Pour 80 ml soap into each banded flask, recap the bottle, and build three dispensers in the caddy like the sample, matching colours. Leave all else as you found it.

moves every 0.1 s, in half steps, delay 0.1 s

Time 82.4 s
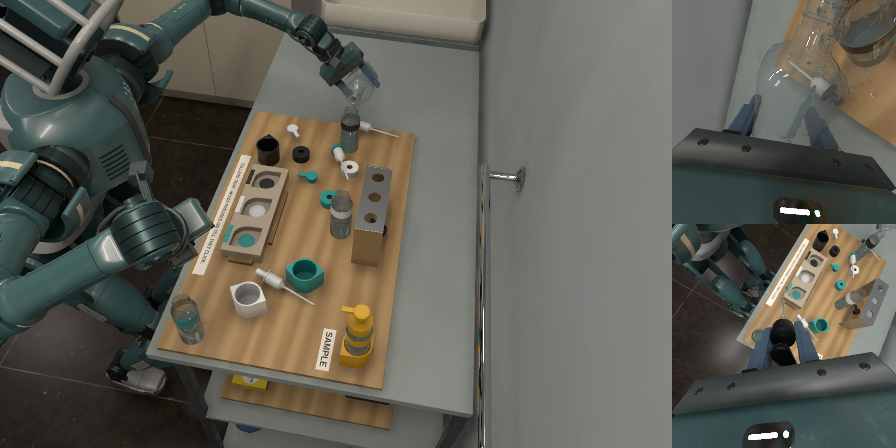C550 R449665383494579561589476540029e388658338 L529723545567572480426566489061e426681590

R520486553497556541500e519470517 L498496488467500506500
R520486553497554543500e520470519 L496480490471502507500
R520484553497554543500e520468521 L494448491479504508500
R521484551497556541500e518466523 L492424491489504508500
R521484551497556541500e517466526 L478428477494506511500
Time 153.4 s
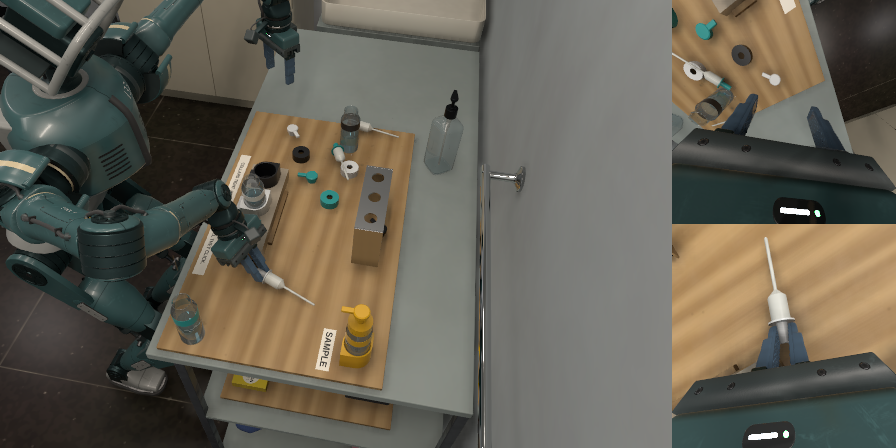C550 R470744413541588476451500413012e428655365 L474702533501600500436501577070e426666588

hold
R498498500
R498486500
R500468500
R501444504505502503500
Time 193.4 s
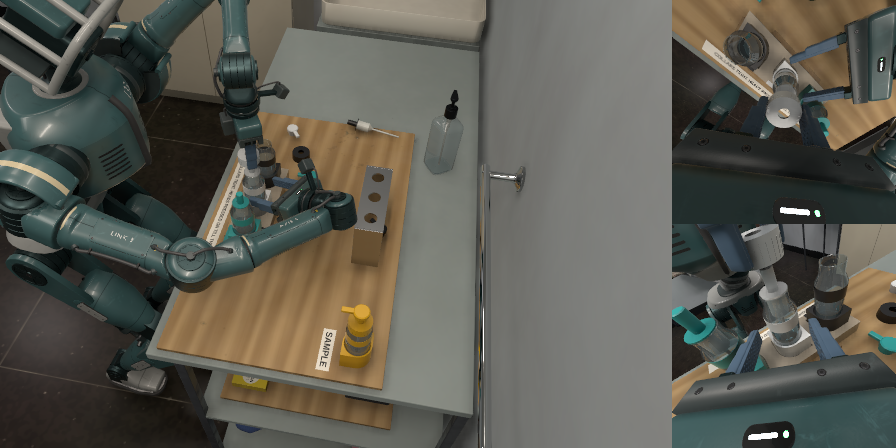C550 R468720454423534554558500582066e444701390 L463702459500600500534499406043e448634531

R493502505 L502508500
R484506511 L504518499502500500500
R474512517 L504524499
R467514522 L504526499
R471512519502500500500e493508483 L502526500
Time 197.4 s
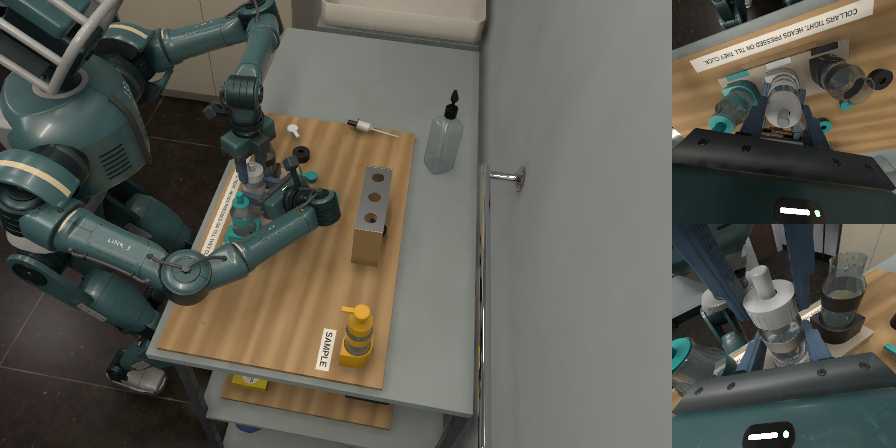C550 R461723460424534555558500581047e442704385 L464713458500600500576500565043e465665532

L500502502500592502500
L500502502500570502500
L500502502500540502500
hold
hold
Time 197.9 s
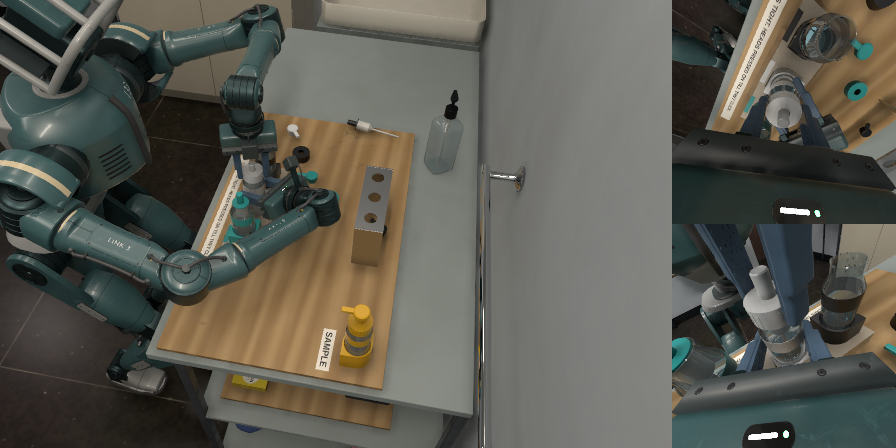C550 R460723460424534555558500581047e442704385 L464713458500600500599500517043e466669532

hold
hold
hold
L500500502500500502513
L500498502500496502500
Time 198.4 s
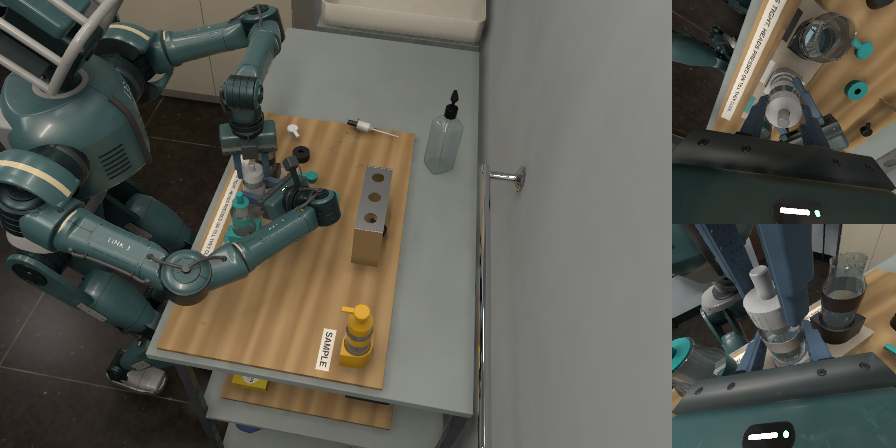C550 R460723460423534555558500581047e442704385 L464713458500600500599500517046e466669532

L500498502500474500500e496488503
L500498500500448500500
L500500500500422500500
L500500500500404500500
L500500498500396500500
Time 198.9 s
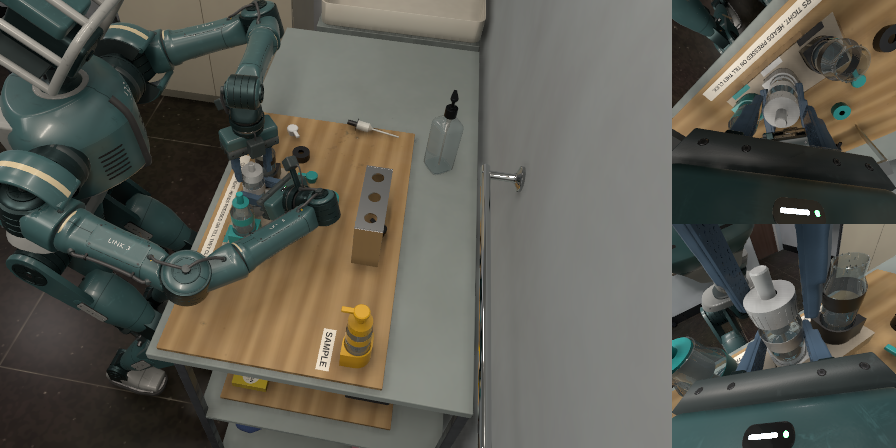C550 R460723459423534555558499582047e442705385 L464713459500600500575500566056e465666533

L500500498500394500500e494478501
L500500500500394500500
L500500500500396500500
L500500500500396500500
L500500498500396500500
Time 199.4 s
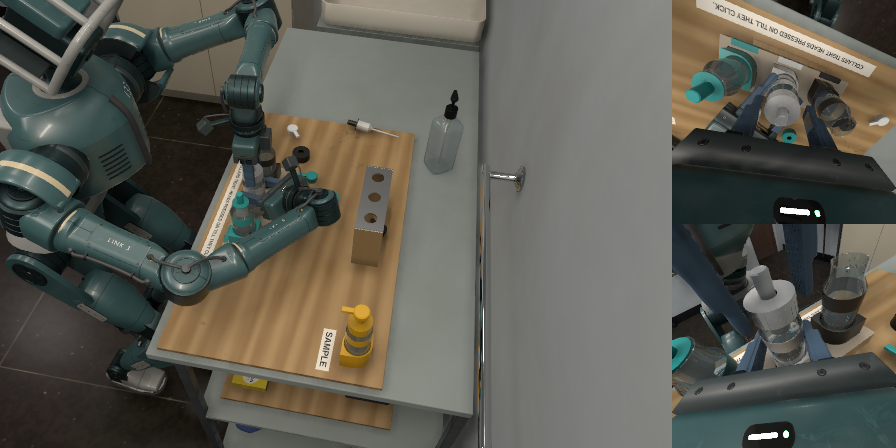C550 R460723459423534555558500582047e442704385 L464713459500600500487500599056e463661533

L498500500500394500500e492476501
L500500500500394500500
L500500500500394500500
L500500500500396500500
L500500500500396500500e489476498
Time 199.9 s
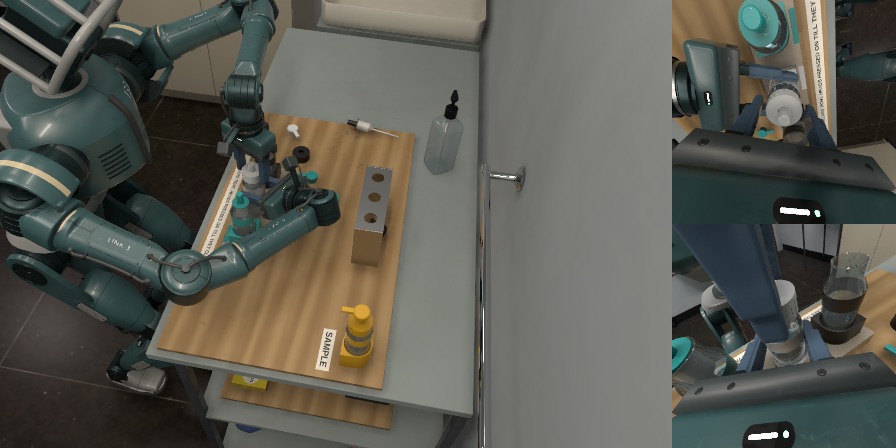C550 R460723459423534555558499582047e442704385 L464713459500600499410500544056e461655533

L500500500500394498500
L502500500502394498500
L500500500500394500500
L500500500500394500500e485470497
L500500500500394500500
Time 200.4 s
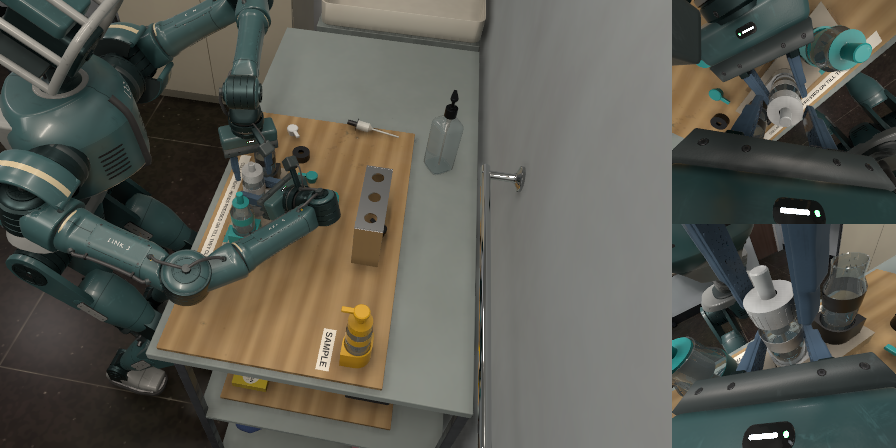C550 R460723459423534555558500582047e442704385 L464713459500600500414500449056e458648532

L502498498500396500500
L500500500500396500500
L500500500500394500500
L500500500500396498500e480468489
L500500500502394500500
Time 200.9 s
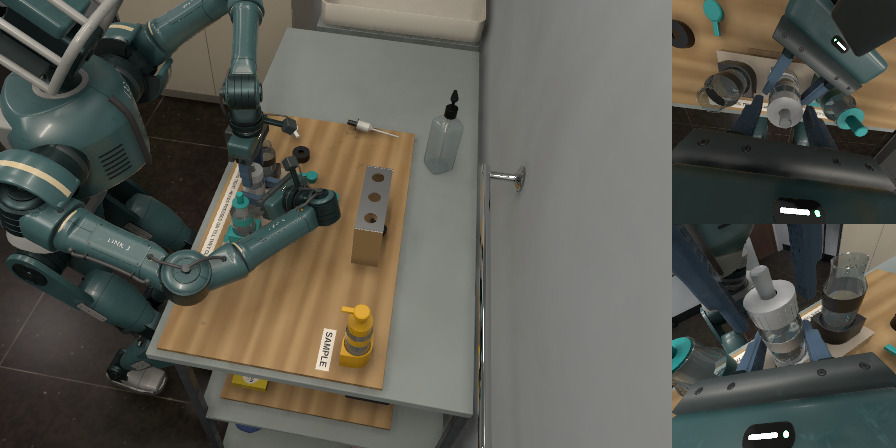C550 R460723459423534555558500582047e442704385 L464713458501600500495500400056e454641530

L498500500500396500500
L500500500500394500500
L500500502500398500500
L500500500500412500500
L500500500500432500460
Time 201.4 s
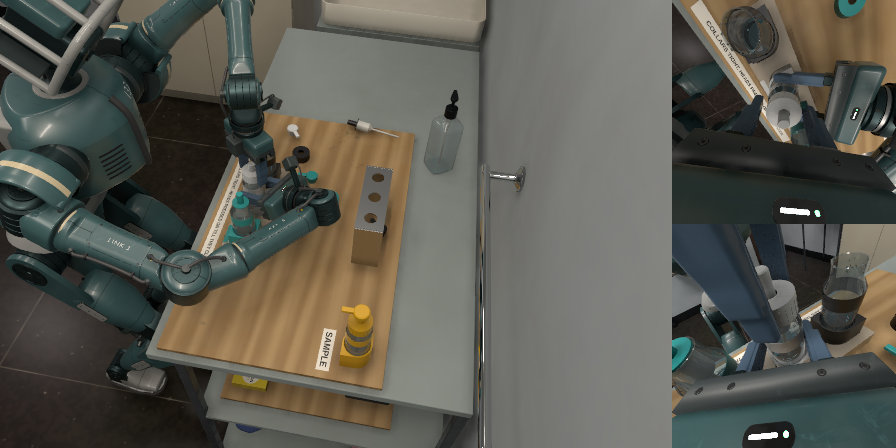C550 R460723459423534555558499582047e442704385 L464713459500600500577500436056e449634527

L500500500500462500460
L500500500500486500460
L500500500502498500460
L500500500502502500490
L500500500500502500490
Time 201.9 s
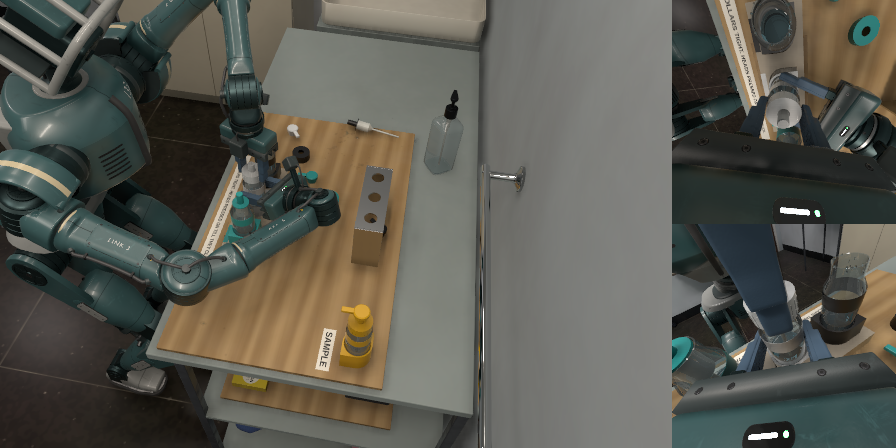C550 R460723459424534555558499581047e442704385 L464713459500600501587500450044e447632526

L500502500500504500490
L500502500500526500500
L500500500500554500500e509510506
L500502500500578500500
L500502500500596500500
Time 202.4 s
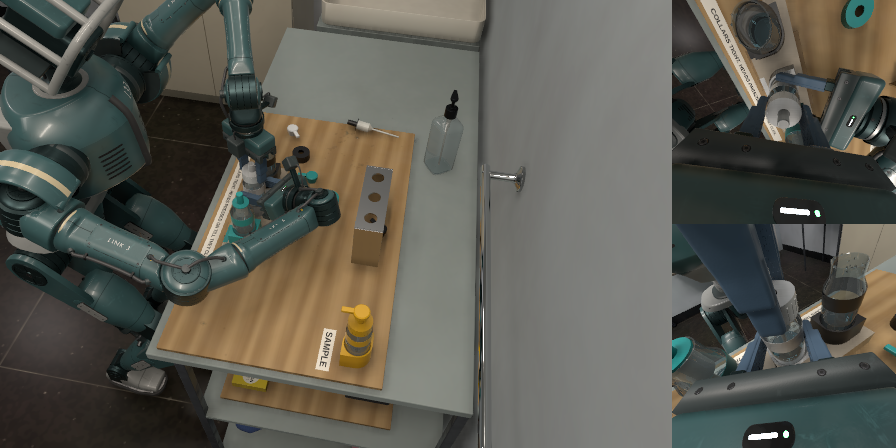C550 R460723459424534555558499581047e442704385 L464713459500600500564500423044e450635528

L500502500500604500500
L500500500500604500500
L500500500500604500500
L500500502500604500500e516526509
L500500502500604500500
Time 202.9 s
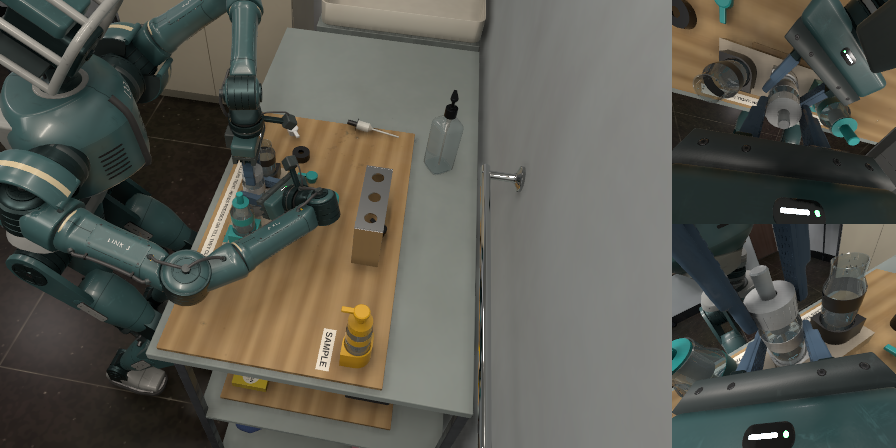C550 R460724460424535555558500581047e442704385 L464713458500600500472500404044e455643531

L500500502500604500500
L500500502500604500500
L500500502500604500500e511522504
L500500502500604500500
L500500502500604500500
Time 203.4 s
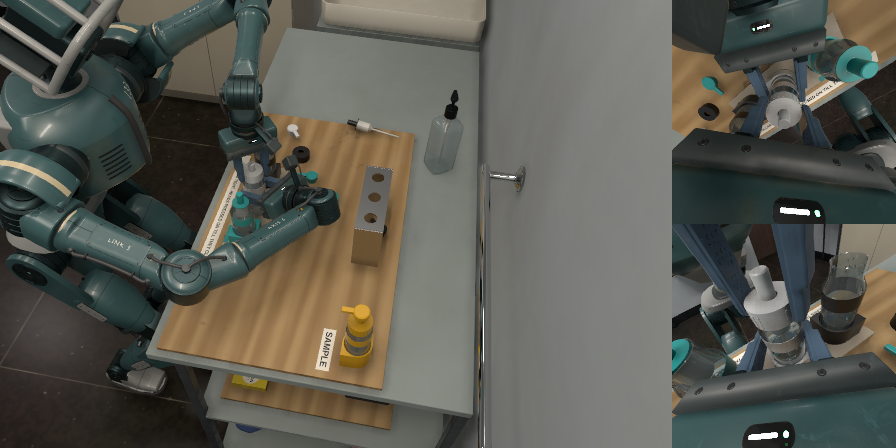C550 R460724460424535555558500581047e442704385 L464713458500600499405500469044e459650532

L501500504500606500500
L501500504500604500500e509522505
L501500504500604500500
L502500502500604500500
L502500502500604500500
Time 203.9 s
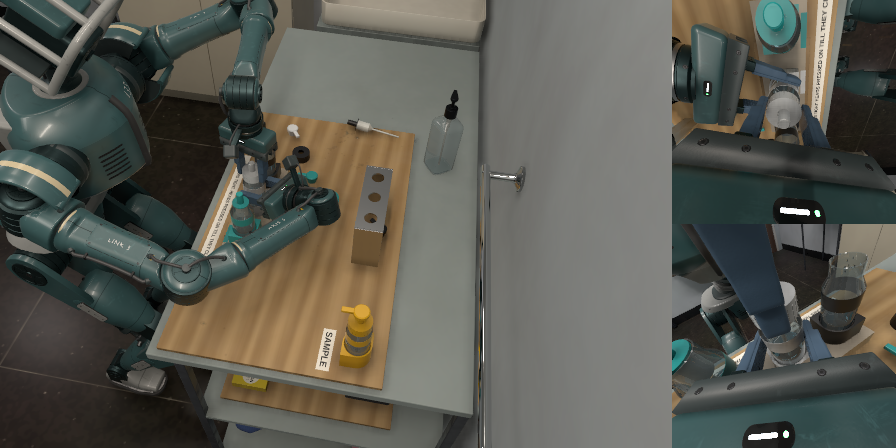C550 R460723460424534555558500581047e442704385 L464714458500600499421501562044e462657533

L503500504500604500500e506516501
L503500504500604500500
L503500504500604500500
L502500502502606500500
L502500502502604500500e506518497
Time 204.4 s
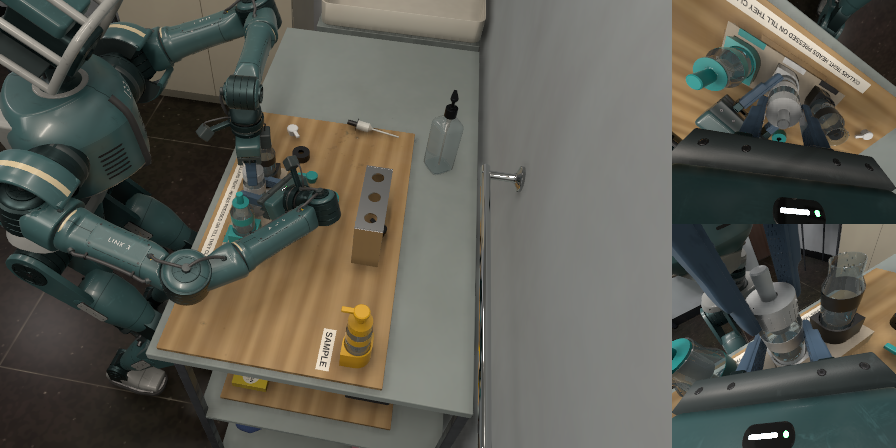C550 R461723460424534555558500581047e442704385 L464714458500600499507501600044e464663533

L502500502500604500500
L502500502500600500500e504514499
L502500502500588500500
L500500500500572500500
L500500502500544500500
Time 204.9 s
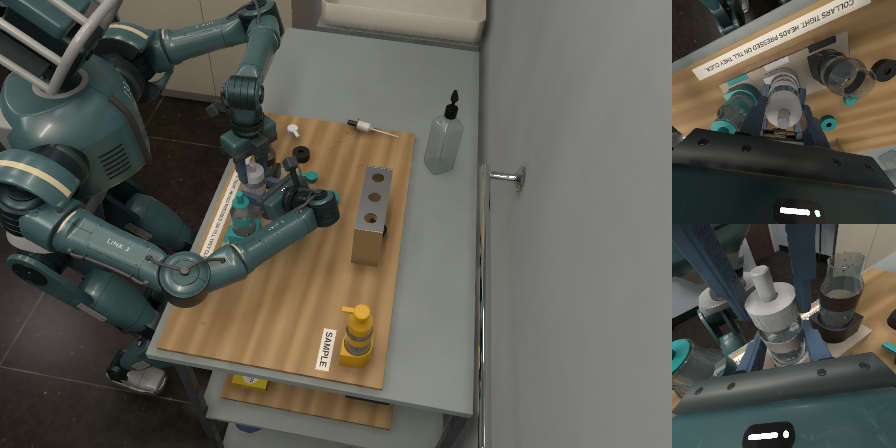C550 R461724460425534557560500580048e441704384 L464714458499600500577501564045e465666533

L500500500502520500500
hold
hold
hold
hold
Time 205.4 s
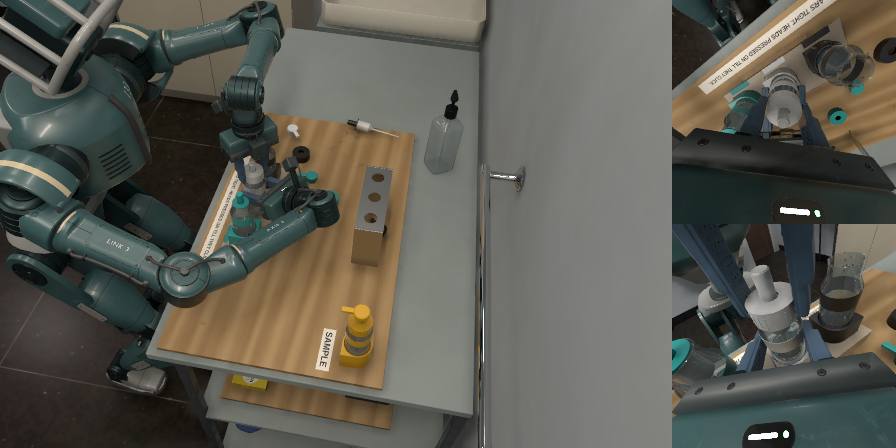C550 R461724460425534557560500580048e442704384 L464714458499600500581500559044e465667532

hold
hold
hold
hold
hold
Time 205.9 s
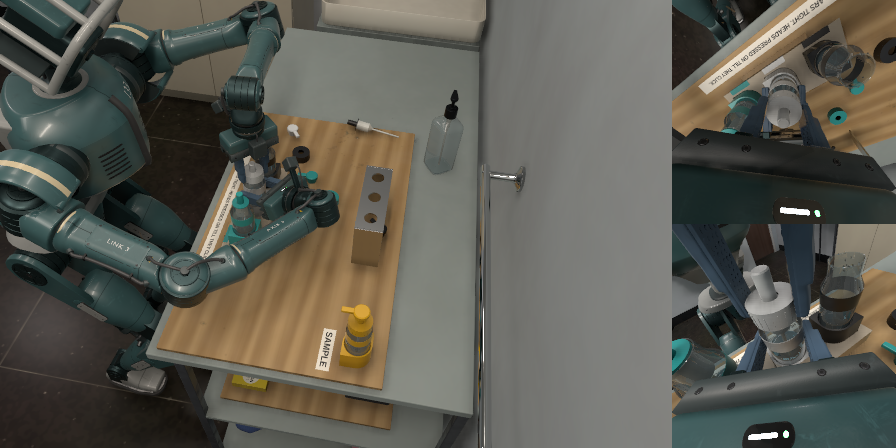C550 R461724460425534557560500580048e442704384 L464714458499600500581500559044e465667532

hold
hold
hold
hold
hold
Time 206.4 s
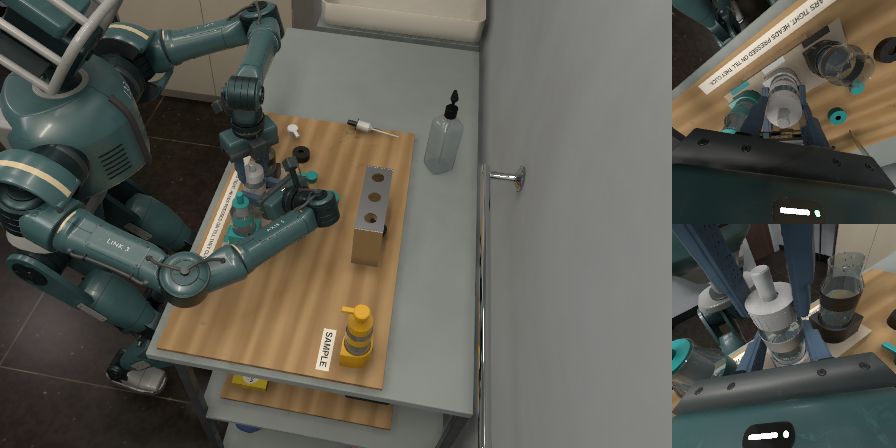C550 R461724460425534557560500580048e442704384 L464714458499600500581500559044e465667532

hold
hold
hold
hold
hold
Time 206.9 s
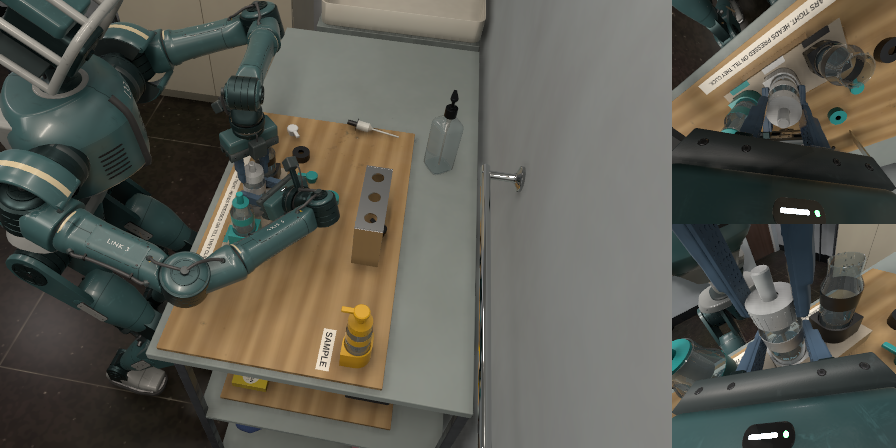C550 R461724460425534556560500580048e442704384 L464714458499600500581500559044e465667532

hold
hold
hold
hold
hold
